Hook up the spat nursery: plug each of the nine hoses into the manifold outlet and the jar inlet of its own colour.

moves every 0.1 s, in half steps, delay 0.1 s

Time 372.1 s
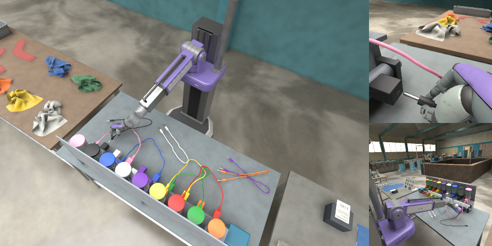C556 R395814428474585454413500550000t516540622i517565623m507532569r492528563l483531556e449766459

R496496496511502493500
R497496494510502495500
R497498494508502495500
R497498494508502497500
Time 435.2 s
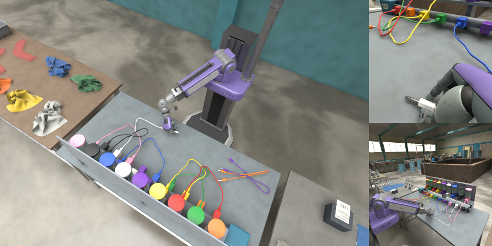C556 R502824451556582492476506403000t515535622i516564622m506536587r492532579l482532570e497772493

Rt500501500i500505501
R500502500500500498500t500508496i501496499m500499498r500499498l500500499
Rt501516492i502486496m500498496r500499496l501499496
Rt502522490i503480494m500498496
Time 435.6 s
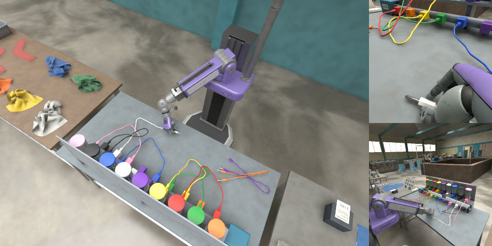C556 R502824451556582492476506403000t516538621i516564622m506536586r492531578l482532569e497772493

Rt503519491i503480494m500498496r500499496l502499496
Rm500498496r500499496l501500496
Rm500498496r500499496l501499496
R500496500t504526485i505471488m500499496r500499496l501499496
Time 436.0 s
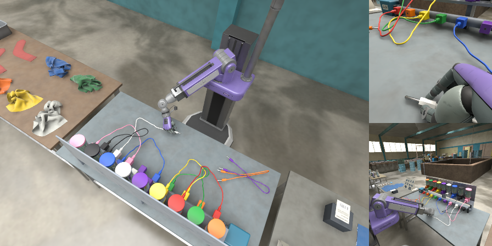C556 R502824451557582492476506403000t516540620i516564622m506534582r492530573l483531564e497773493

R500488500t504528484i505468487m500499496r500499496l501500496
R498472500500502500500t503526486i505471489m500499496r500499496l501500497
R494452498500504500500t502518492i503480494m500499496r500499496l500500497
R485434489500510500500t501511496i502487497m500499496r500499496
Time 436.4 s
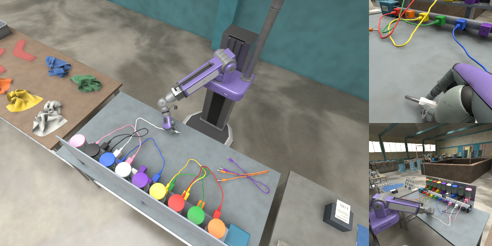C556 R501821451556582491476507403000t516540620i516564622m506533577r492529569l484530559e497771493

R472418478500518500500m500499496r500500496l500500498
R459410464500528502500t502515493i503483495m500499496l500501499
R450406454500536502500t503519491i503480494m500500496r500500497
R444406447498542502500t504523489i504476492r500500497
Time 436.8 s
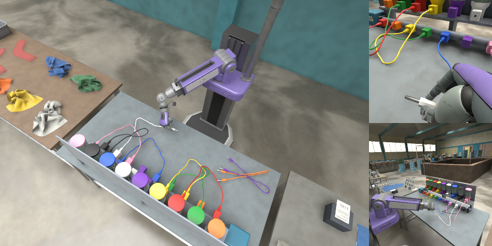C556 R495805445554583484462507408000t515539621i516563622m507532573r492528565l483531556e497758492

R443408439498548502500t504526486i504473489m500500498
R445414435498552504500t505528484i504469487
R448418429498558504500t506529483i501468485
R452428428498562504500t508529483
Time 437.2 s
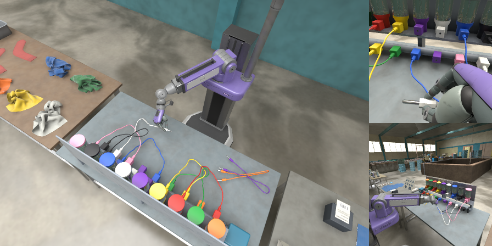C556 R483787433545583468435506425000t513540621i517563622m507532570r492528564l483531556e497743486

R460440426500568504500i505469486
R470456427500572506500
R478472430500574506500
R482486430500576506500
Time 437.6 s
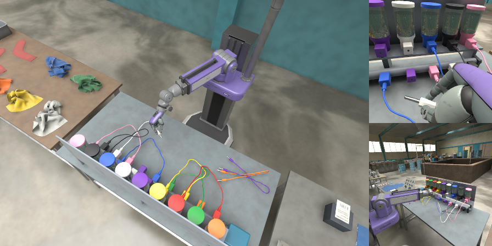C556 R475776418524584452408505462000t515540621i516563622m507532570r492528564l483531556e505734474

R482496428501576506500
R478502424501574506500
R473510419501572506500
R465518415502566504500
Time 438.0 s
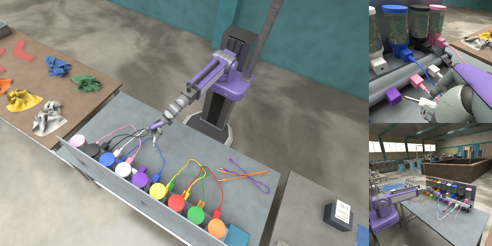C556 R469776404496585448401503511000t515540621i516563622m507532570r492528564l483531556e514733453

R461526410504558504500
R459532408504544502500
R459538412502530502500
R462536427500516502500
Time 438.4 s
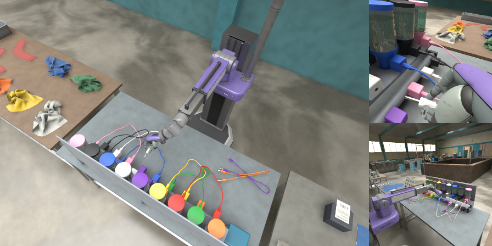C556 R461781386477586454411500545000t515540621i516563622m507532570r492528564l483531556e513737424

R469532443
R477524462500502500500
R484516475t507526485i505472489
R493508487t506519491i503480494m500500499
